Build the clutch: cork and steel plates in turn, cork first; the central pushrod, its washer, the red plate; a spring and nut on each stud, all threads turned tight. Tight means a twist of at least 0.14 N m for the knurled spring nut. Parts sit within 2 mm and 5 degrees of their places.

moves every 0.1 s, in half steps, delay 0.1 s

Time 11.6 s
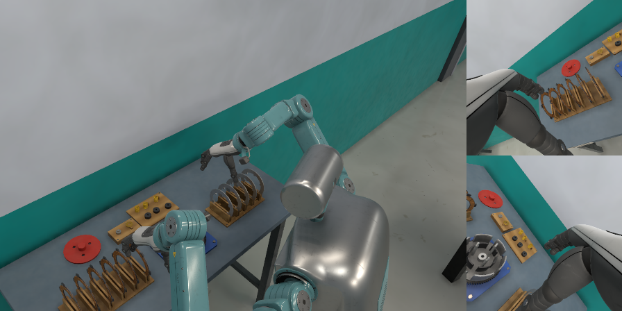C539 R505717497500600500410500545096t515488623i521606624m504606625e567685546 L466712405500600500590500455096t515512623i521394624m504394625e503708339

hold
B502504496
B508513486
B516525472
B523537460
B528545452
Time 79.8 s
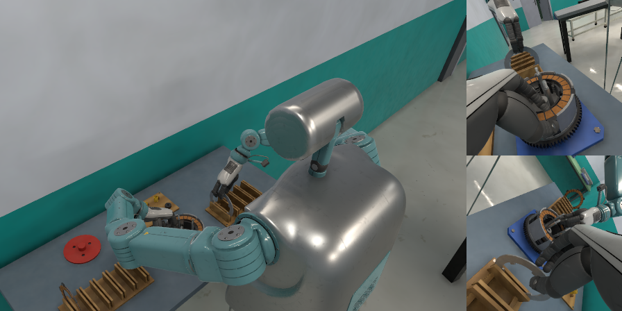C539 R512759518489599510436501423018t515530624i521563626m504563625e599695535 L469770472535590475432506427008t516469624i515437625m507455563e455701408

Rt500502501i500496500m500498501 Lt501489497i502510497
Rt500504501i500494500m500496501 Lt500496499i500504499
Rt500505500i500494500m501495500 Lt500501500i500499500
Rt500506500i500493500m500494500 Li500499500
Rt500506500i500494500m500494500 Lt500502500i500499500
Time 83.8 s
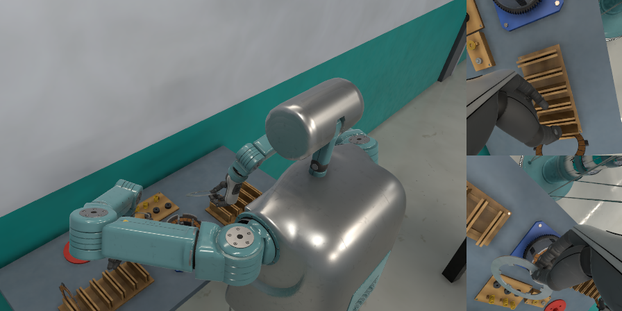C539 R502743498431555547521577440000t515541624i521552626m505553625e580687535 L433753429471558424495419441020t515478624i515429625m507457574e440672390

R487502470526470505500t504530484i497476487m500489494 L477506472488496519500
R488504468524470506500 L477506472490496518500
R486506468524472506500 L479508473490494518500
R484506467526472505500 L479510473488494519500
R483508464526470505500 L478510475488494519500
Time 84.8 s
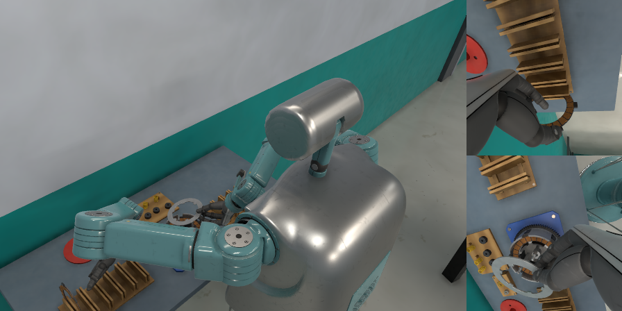C539 R492749480408531524531595496000t515541624i522552625m505553624e561691526 L421757414464529411528413460020t515478624i515429625m507457574e441676392

R499556497 L486516483492496514500e505528504
R500534500 L491510490494498508500
hold
R500500500
hold
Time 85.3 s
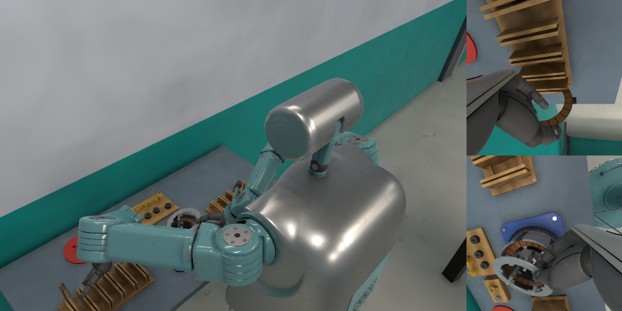C539 R492758479407530522530595499000t515541624i522552625m505553624e560696523 L418760411465521409536413466020t515478624i515429625m507457574e442680394

R500500500497500501500 L499500497
R500504500490502502500 L490500487
R502510501481502503500 L480500476
R502516501483500504500 L476500474
R502518501490500502500 L483500479
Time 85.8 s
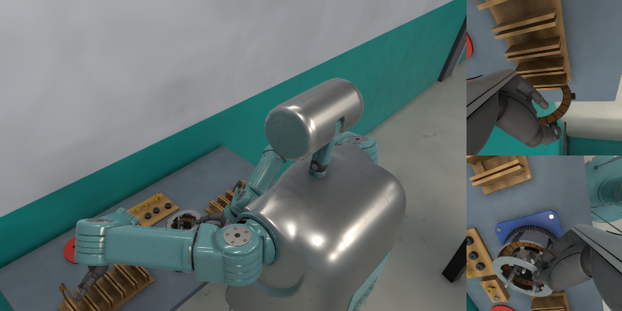C539 R492759479407530520529595491000t515541624i522552625m505553624e563697524 L415760408465521409536413466020t515478624i515429625m507457574e441680391

R500512500496500500500 L490500487
hold
R500500500
hold
Rt505531484
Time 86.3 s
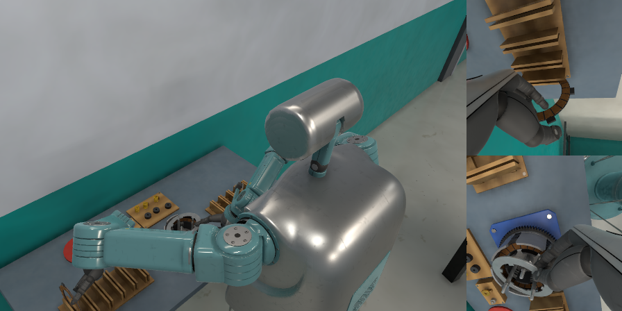C539 R492762479407531519529595488000t515541624i522552625m505553624e565698525 L414760406465521409536413466020t515478624i515429625m507457574e441680389

hold
R500498500t503516494i498488495m500494498 Lt500496500i500505500
R497496501t499500500i500499500m500499500
R497492501t500499500i500501500m500501500 Lt500496500
R500492500t500499500i501501500m500502500 Lt500497500i500505500
R510490498t500499499i500502499m500503499 Lt500497500i500505500
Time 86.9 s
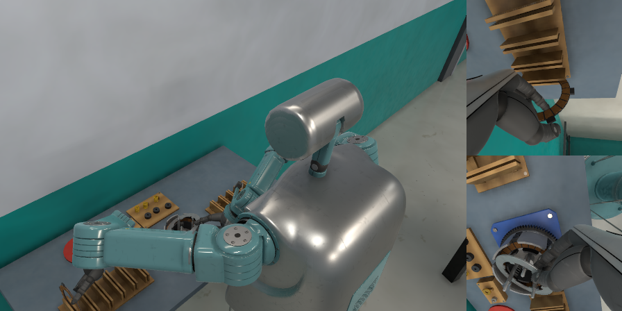C539 R492760479407530519529595488000t515538624i521553626m505554625e565698525 L414760406465521409536413466014t515474624i515433625m507457574e441680389

R524488495t500498499i500503499m500503499 Lt500497500i500505500
R530484496t500492500i500512500m500508500 Lt500497500i500499500
R528478497i500512500 Lt500501500i500501500
R517470501496506500500i500509500m499505501 Lt500495499i501507498m500500499
R507466510486516498500i500501500 Lt501490497i502514496m500500497
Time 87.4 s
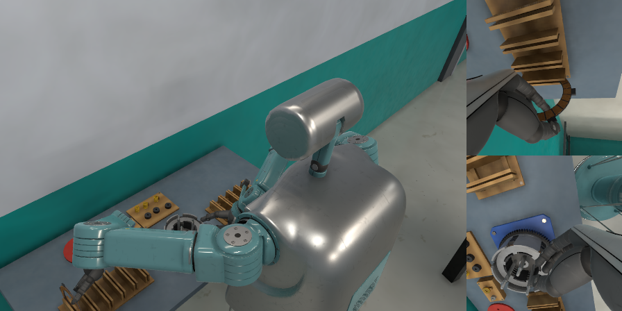C539 R497757478407530519529595488015t515532624i522563626m505561625e567696527 L414760406465521409536413466010t516471624i515435626m507457574e441680389

R500468520480526496500 Lt501485496i503517495
R497472527476530494500 Li502515495m500500497
R495476531476530496500 L500486500t501485496m500500497
R495480531476528496500 L499458502m500500497
R497482531476528496500 L503434503502500496500m500500497
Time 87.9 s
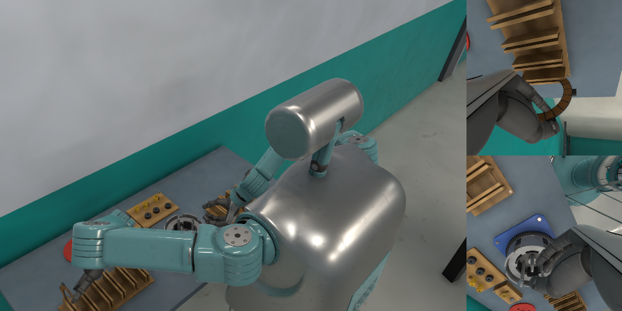C539 R498748485414539534526589462018t515530624i522564625m504563625e571693530 L414758406464521409536413466008t515471624i515438625m507457570e441679389

R496482533476528496500 L509422508507502490500m500500497
R496484533477528497500 L519430521512506481500e494450469
R496484533477528497500 L530450537516508474500m500500497e497460481
R496486533476528496500 L540470548519508471500e499476493
R496486535476528496500 L543482552520508469500
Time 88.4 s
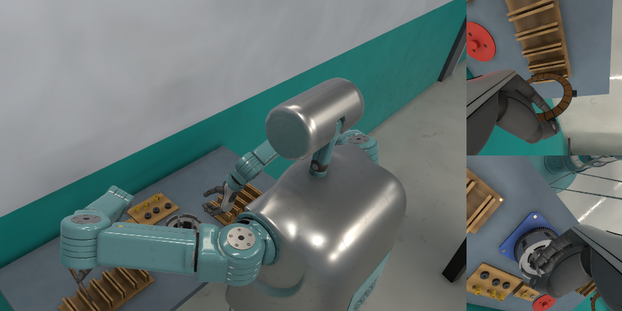C539 R497744494426551545516577438018t515530624i522564625m504563625e577690533 L419742412465536414520413455008t515471624i515438625m507457566e439668382

R494486534477526497500 L543486552520508469500m500499498
R496484535478526495500 L543490552520510469500
R496486535478528495500 L543494552520510469500
R496486535476528496500 L543496552520508469500
R496488535476528496500 L543498552520508469500
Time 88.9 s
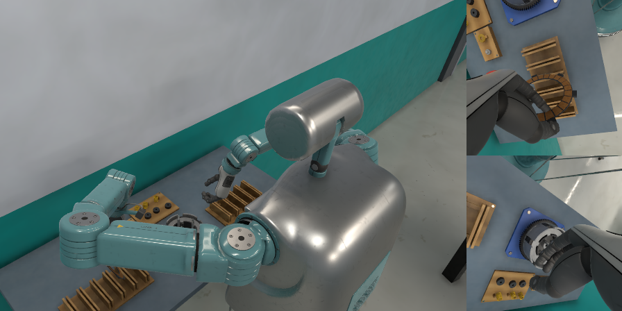C539 R497741504441564549500561421018t515530624i522564625m504563625e581687535 L431740426471560426492421439008t515471624i515438625m507456563e439666381

R497488538477528497500 L543500552522510470500
R496488535477528497500 L543502552523510468500e500506509
R496488535477528497500 L543504552521508468500
R497490538476528494500 L541504551520508469500
R497490538476526494500e507488503 L541506551520510469500
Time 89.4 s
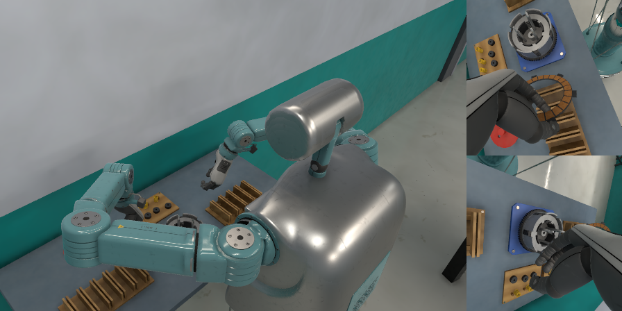C539 R496738513456577547480543412018t515530624i522564625m504563625e585686537 L443741441486579441466440428008t515471624i515438625m507456563e439669384

R495490537477526497500 L541508551520510469500
R494490539477528497500 L541510551522510470500
R496492540477528497500 L542514549522510470500
R497492538477528497500 L540516548521508468500
R497492538476528496500 L539518550521508468500
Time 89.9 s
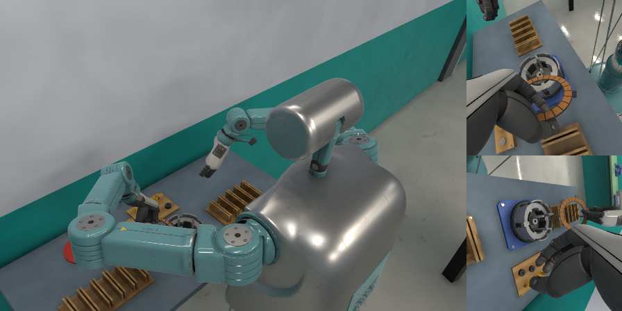C539 R496736523471587538459525412018t515530624i522564625m504563625e587684537 L455744455505590458446467423008t515471624i515438625m507456563e440676389

R496492540476528494500 L537520549522510470500
R498494540478528495500 L538524547522510470500t502485495m500499499
R496496540477528497500 L537530545520510469500
R496500540477528497500 L531542538519508471500
R497502538477526497500 L524554530518508475500e530550535
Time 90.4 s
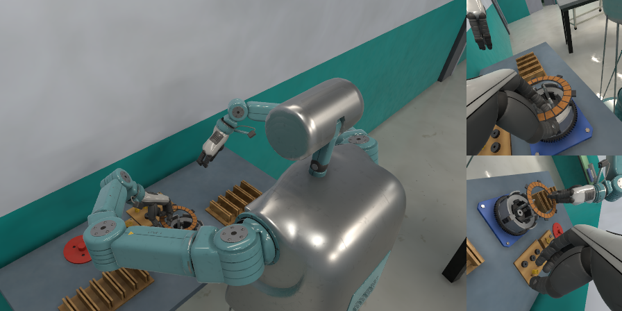C539 R495735533483596524437508423018t515530624i522564625m504563625e587685537 L466751468529592473434499425009t516470624i515438625m507455562e445688397

R499512532480522496500 L512562516512506481500e529544533
R499526522486518496500 L506560507
R498528510492512499500 L502546501
R498514504 L500522500502500501500
hold
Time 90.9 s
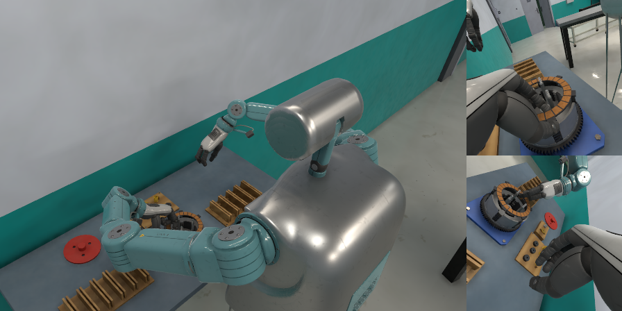C539 R495740539488599513425500433018t515530624i522564625m504563625e585688536 L469765472538590479432512428009t516470624i515438625m507455562e452699404

hold
hold
L499508502496500500500
L498516504492500499500
L498520504
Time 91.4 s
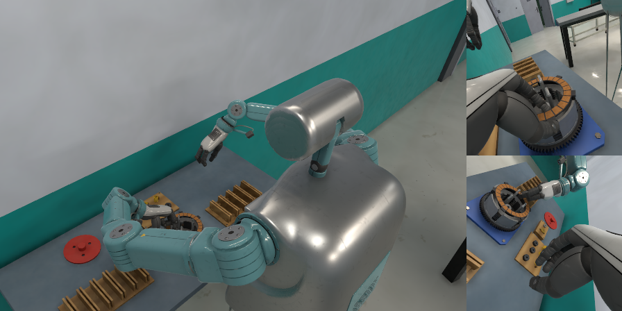C539 R495740539488598513425500433018t515530624i522564625m504563625e585688536 L469766472538590477432511427009t516470624i515438625m507455562e453700405

L501518503
L500510500
hold
L500500500
hold
